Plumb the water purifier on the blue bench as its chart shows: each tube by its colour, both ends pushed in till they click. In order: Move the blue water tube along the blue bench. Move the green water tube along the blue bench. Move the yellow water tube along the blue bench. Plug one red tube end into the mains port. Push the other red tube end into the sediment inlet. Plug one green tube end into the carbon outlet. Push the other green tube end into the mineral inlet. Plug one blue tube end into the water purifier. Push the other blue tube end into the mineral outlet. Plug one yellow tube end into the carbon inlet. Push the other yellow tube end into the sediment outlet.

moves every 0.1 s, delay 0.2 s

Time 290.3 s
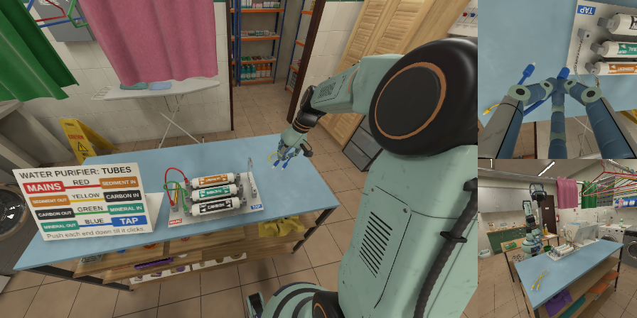C545 R545615364482598506403481518000t500493647i503503647m492506647e550514281 E488546

R483508477507489487500
R481510480507489487500
R478512484506489488500
R475514490506491491500
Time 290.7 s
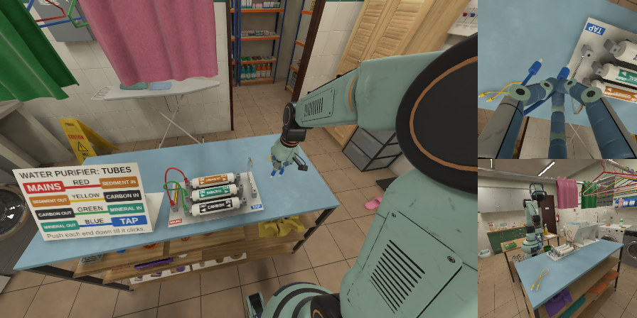C545 R538618354500599517400500500000t500493647i503503647m492506647e547511270 E488546

R472515495505493493500
R471517498505493493500
R473517500504494494500
R483510501502497497500
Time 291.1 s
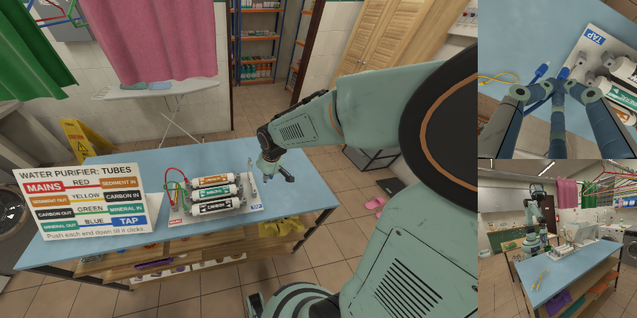C545 R527624351511596526402515487000t500493647i503503647m492506647e543511271 E488546

R495503500501499499500
hold
hold
hold
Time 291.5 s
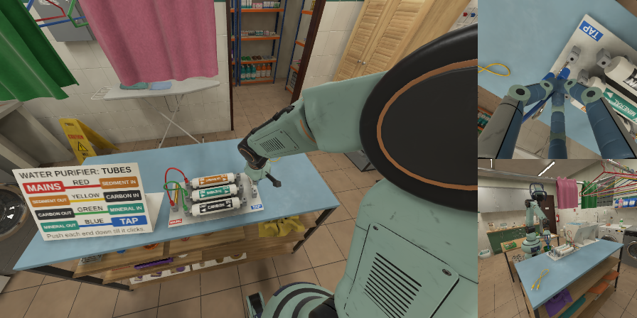C546 R521628351514594530403520484000t500493647i503503647m492506647e540512274 E488546

hold
R501500501
hold
hold
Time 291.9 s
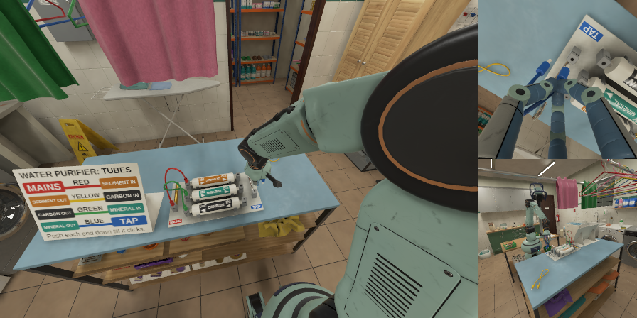C546 R521628351514594530403520484000t500493647i503503647m492506647e541512274 E488546

hold
hold
hold
hold
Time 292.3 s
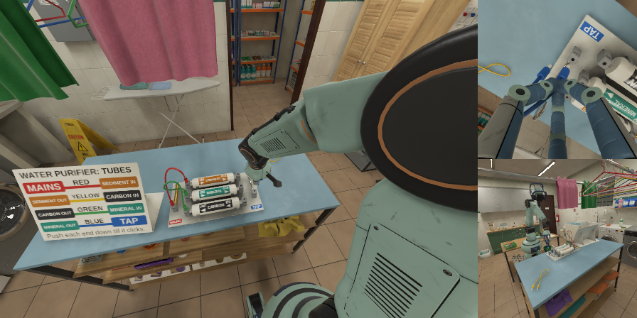C545 R522628351514594530403519484000t500493647i503503647m492506647e541512274 E488546

hold
hold
hold
hold
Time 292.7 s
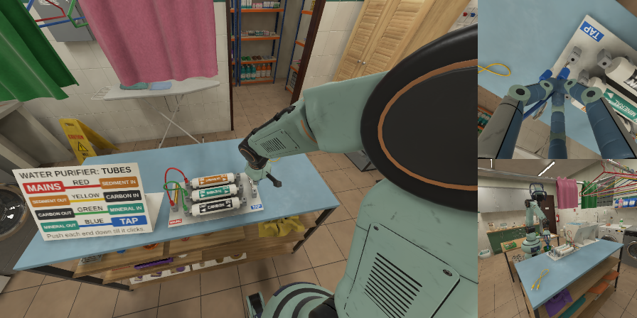C545 R522628351514594530403519484000t500493647i503503647m492506647e540512274 E488546

hold
hold
hold
hold
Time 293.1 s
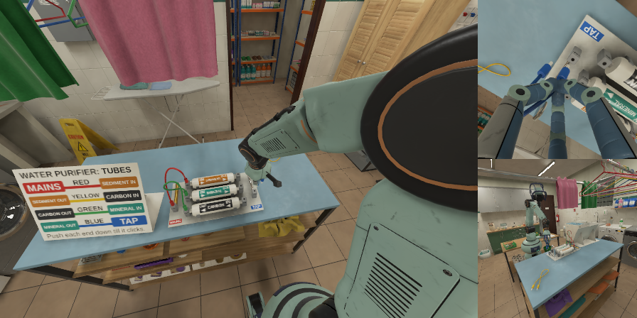C545 R522628351514594530403519484000t500493647i503503647m492506647e540512274 E488546

hold
hold
hold
hold
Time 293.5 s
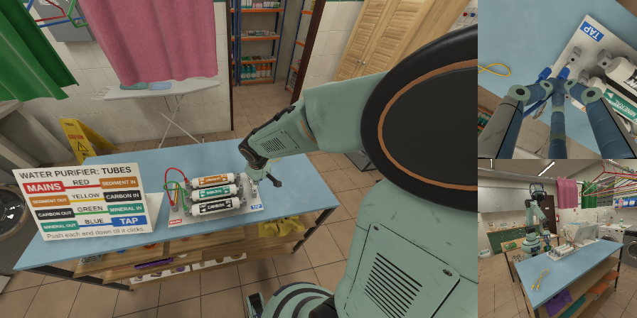C545 R522628351514594530403519484000t500493647i503503647m492506647e540512274 E488546

hold
hold
hold
hold
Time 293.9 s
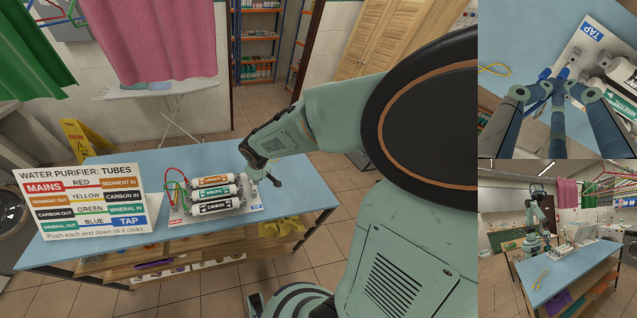C545 R522628351514594530403519484000t500493647i503503647m492506647e540512274 E488546

hold
hold
hold
hold
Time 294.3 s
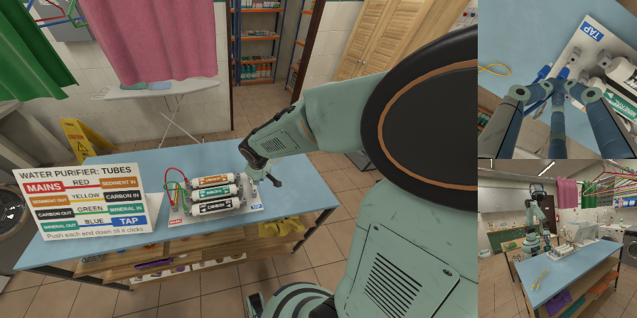C545 R522628351514594530403519484000t500493647i503503647m492506647e540512274 E488546

hold
R500503500500493500500
R500506501500487499500
R500507501500485499500
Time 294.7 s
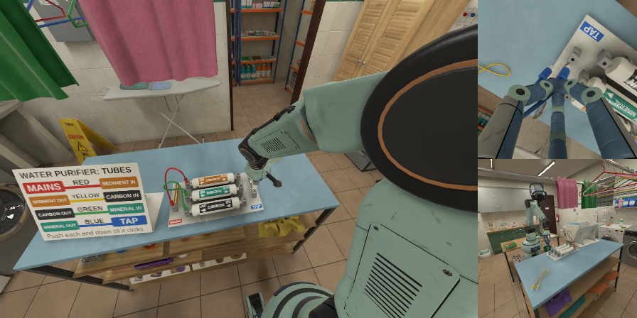C545 R522628351514594530404519482000t500493647i503503647m492506647e541512274 E488546

R499508501500485499500
R499507501500486500500
R499506501500487500500
R499506501501489500500
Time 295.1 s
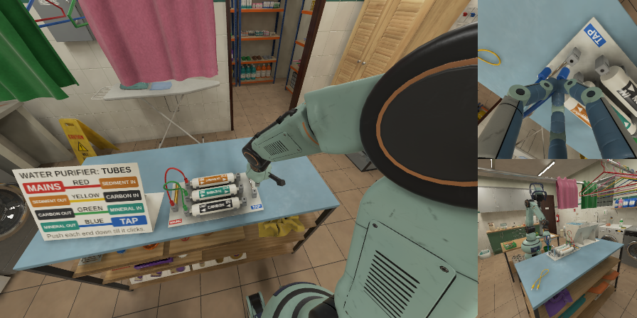C545 R521632352508594532410521461000t500493647i503503647m491506647e541513275 E488546

R498506501501490500500
R498505501500491499500
R499504501500491499500
R500502501
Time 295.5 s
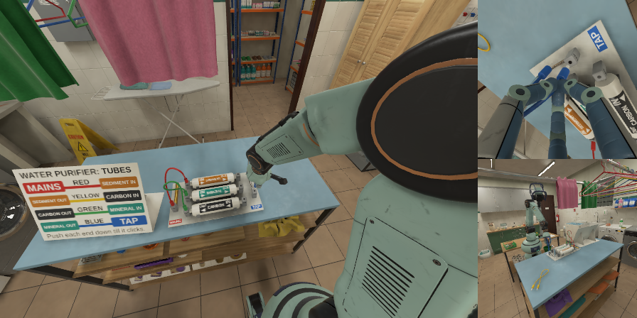C545 R520634353503594534418522447000t500493647i503503647m492506647e541513276 E488546

hold
R500500500
hold
hold
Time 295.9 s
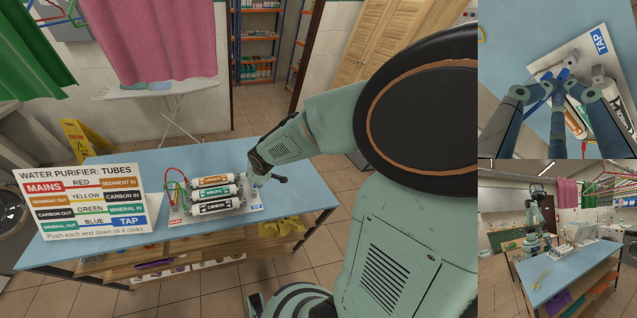C545 R520635353502594534422522442000t500493647i503503647m492506647e541513276 E488546

hold
hold
hold
hold
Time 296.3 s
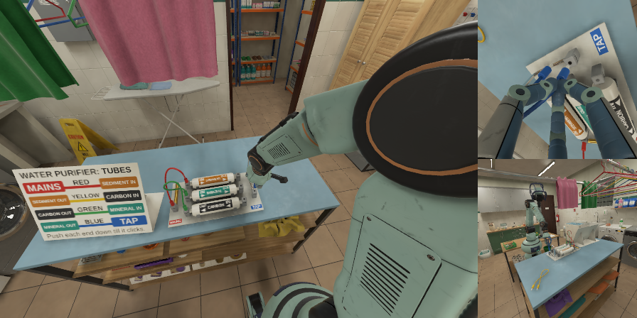C545 R520635353502594534422522442000t500493647i503503647m492506647e541513276 E488546

hold
hold
hold
hold
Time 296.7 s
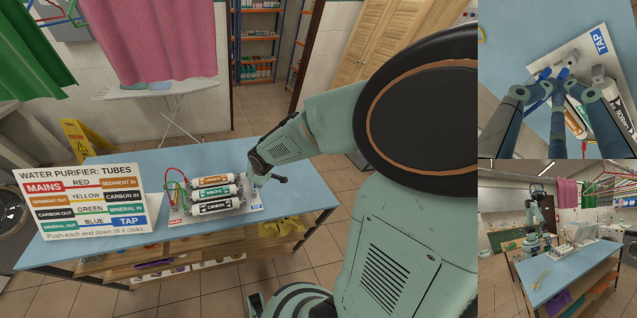C545 R520635353502594534422522442000t500493647i503503647m492506647e541513276 E488546

hold
hold
hold
hold
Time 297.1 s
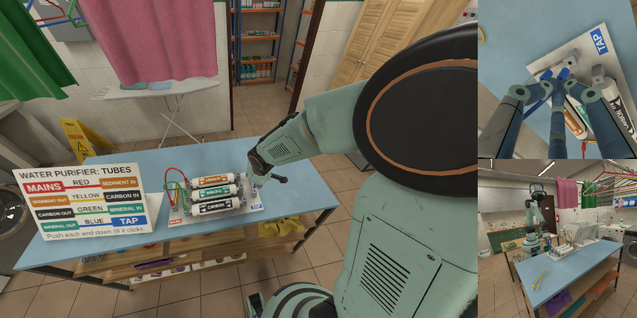C545 R520635353502594534422522442000t500493647i503503647m492506647e541513276 E488546

hold
hold
hold
hold
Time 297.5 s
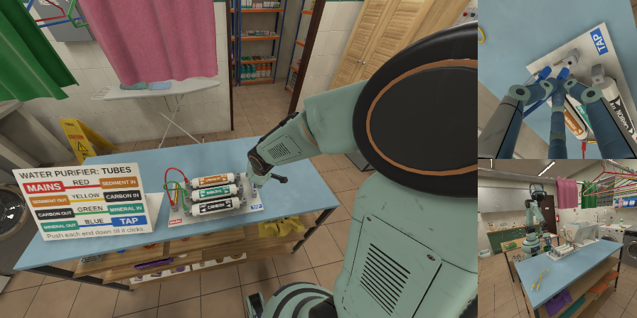C545 R520635353502594534422522442000t500493647i503503647m492506647e541513276 E488546

hold
R501504499
R502507498
R502507499500499500500
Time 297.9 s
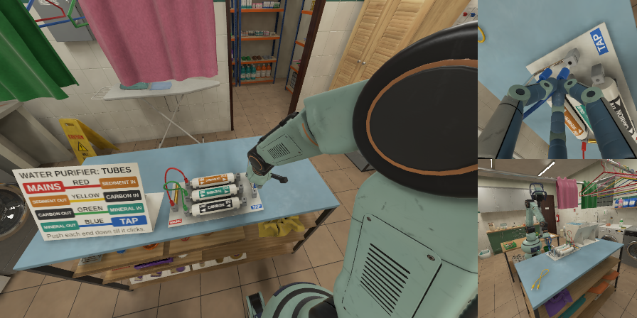C545 R520635353502594534422522442000t500493647i503503647m492506647e541513277 E488546

R500505501
R498504502
R498504502
R498504501
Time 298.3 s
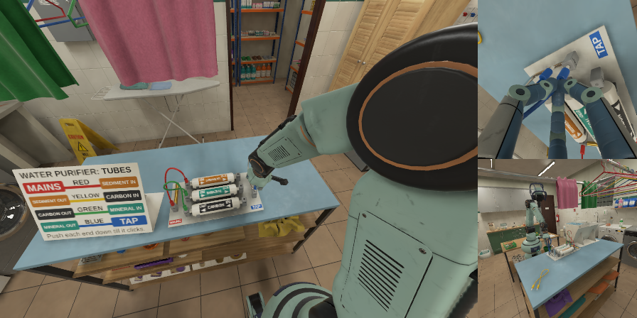C545 R521638353501594534422522441000t500493647i503503647m492506647e540514279 E488546

R498504501
R500503499501500500500
R501503497
R501502498501500500500
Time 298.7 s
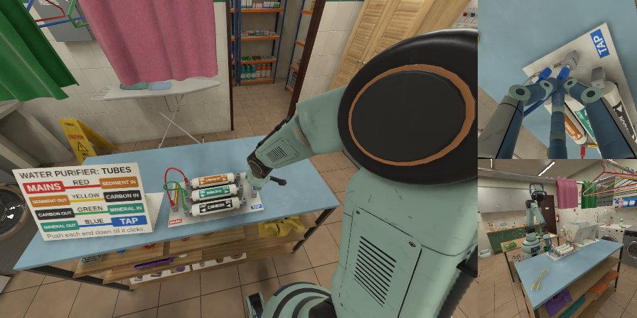C545 R520640353501594534422522441000t500493647i503503647m492506647e539515280 E488546

hold
hold
hold
hold
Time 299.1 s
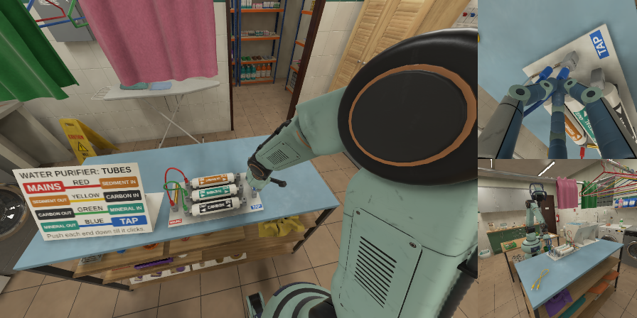C545 R520640353501594535422523442000t500493647i503503647m492506647e540515280 E488546

hold
hold
hold
hold
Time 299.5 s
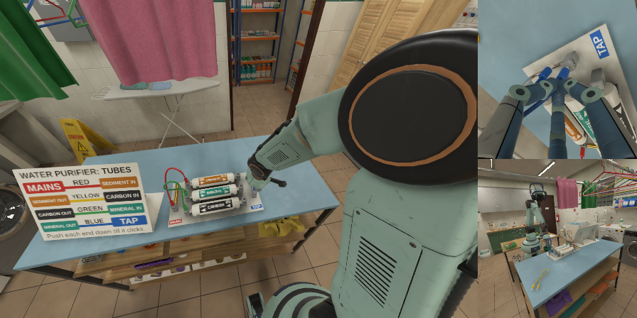C545 R520640353501594535422523442000t500493647i503503647m492506647e540515280 E488546

hold
hold
R500505500
R500509500
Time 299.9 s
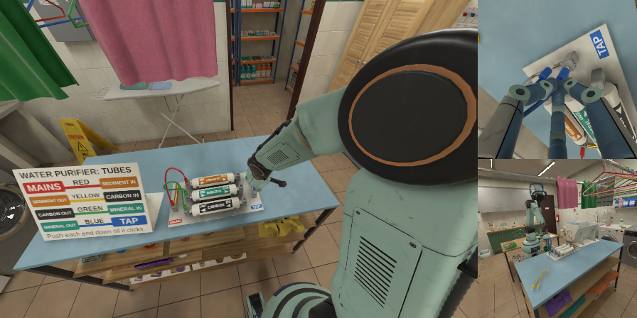C545 R520640353501594535422523442000t500493647i503503647m492506647e540515280 E488546

R501511500
R501511500
R500512500
R500513500
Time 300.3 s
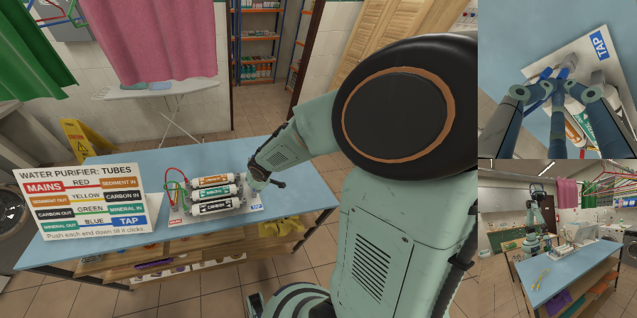C545 R520643353501593536422523442000t500493647i503503647m492506647e539516282 E488546

R501514500
R501515501
R501514502
hold
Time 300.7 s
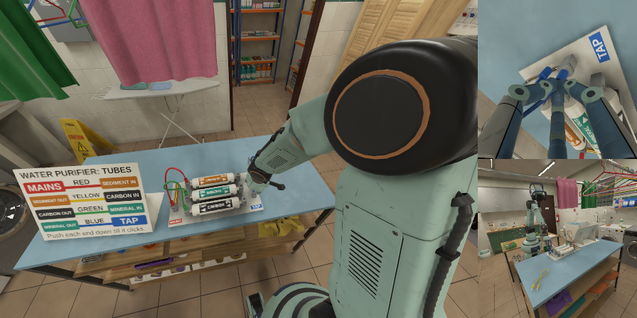C545 R520645353501593537422524442000t500493647i503503646m491505646e538517284 E488546

hold
hold
hold
hold
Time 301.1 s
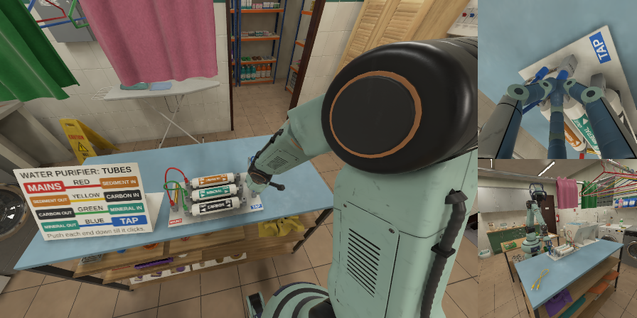C545 R520646354501593537422524442000t500492647i502502646m491504646e538517285 E488546

hold
hold
hold
hold
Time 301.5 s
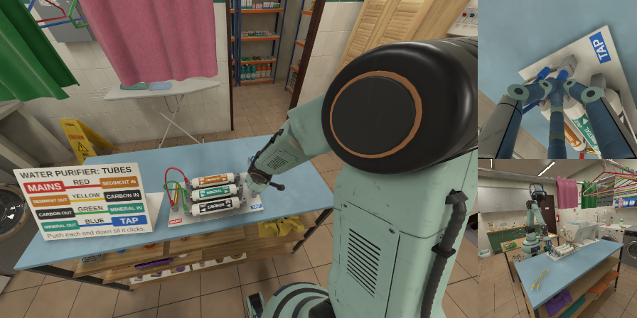C545 R520646354501593537422524442000t500492647i502502646m491504646e538517285 E488546

hold
hold
hold
R501511501
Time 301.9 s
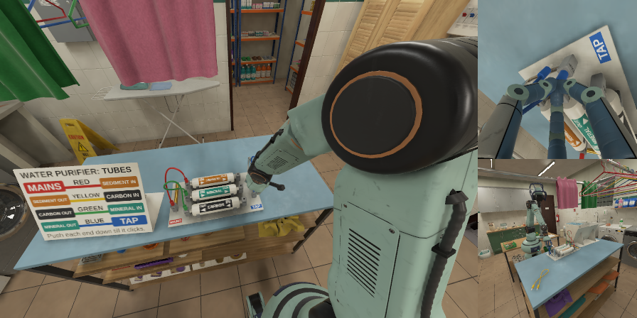C545 R520646354501593537422524442000t500492647i502502646m491504646e538517285 E488546

R501506501t500516492i486491490m517491490
R501501501t500514494i488492492m515492492
R500497501t500513494i490493493m513493493
R500495501t500512495i491494494m512494494
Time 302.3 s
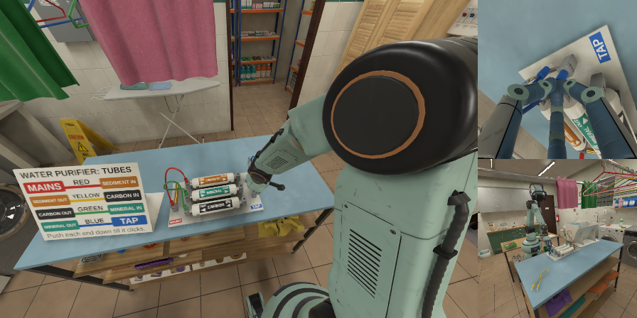C545 R520645353501593536422524442000t500492647i502502646m491504646e538516283 E488546

R500497501t500511495m511494494
Rt500510495i492494495
Ri493494495m510494494
Rt500509495m510494495
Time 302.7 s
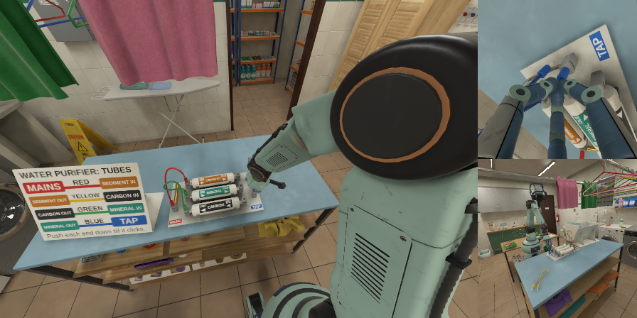C545 R520643353501594535422523442000t500493648i502503646m491505647e539516282 E488546

hold
hold
Rm509495495
Rt500508496i494495496
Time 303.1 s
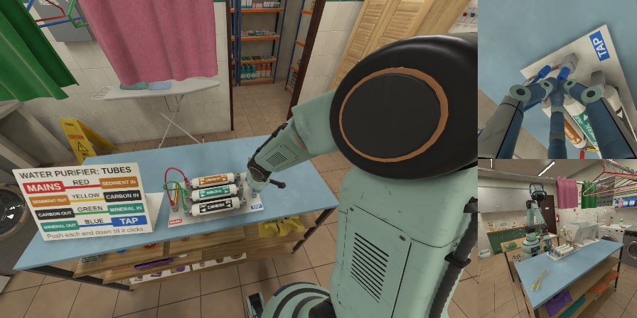C545 R520643353501594535422523442000t500493648i502503646m491505647e539516282 E488546

R500500500t500503497i499498497m505497496
R500500499t500494498i508503499m497502498
Rt500487499i515507500m492505499
Rt500487499m492505500
Rt500491500
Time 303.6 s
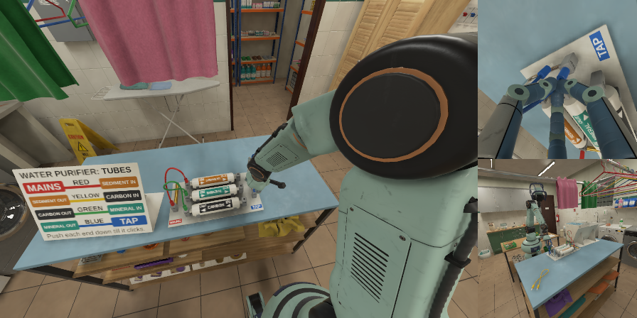C545 R520643353501594535422523442004t500489647i505504645m489507646e539516282 E488546

Rt500497500i505503501
Rm499500500
hold
R500500499
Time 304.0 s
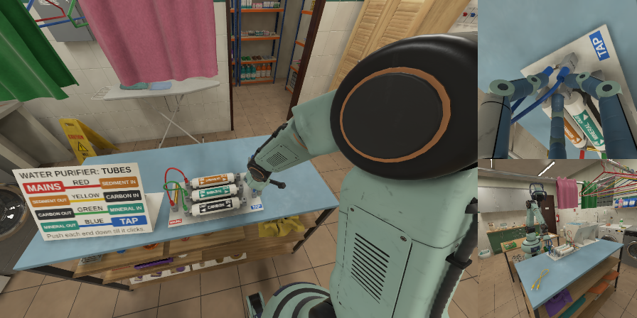C545 R520643353501594535422523442026t500478646i517510646m482511647e539516282 E488546

R500499498
R501498495
R501498491
R500496484500501499500
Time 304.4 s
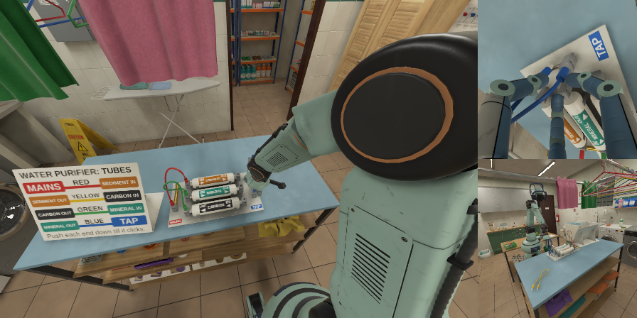C546 R520642352501594535422523442026t500479647i518511647m482510647e539515280 E488546

R498495478501504498500
R492496478503509497500
R487498484504514495500
R484498490506517494500
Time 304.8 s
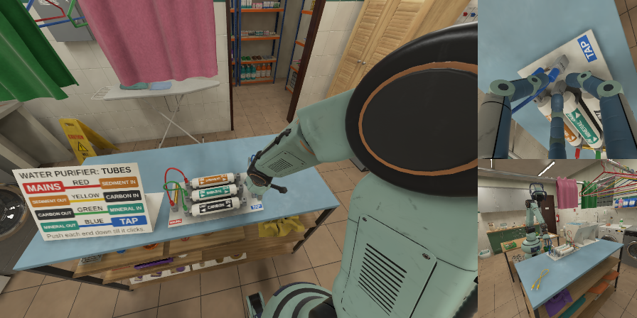C545 R519641345505593537420525446026t500479646i518511647m482510647e539513275 E488546

R483499495507517494500
R481500502507517495500
R480501509506517495500
R480502514507517494500
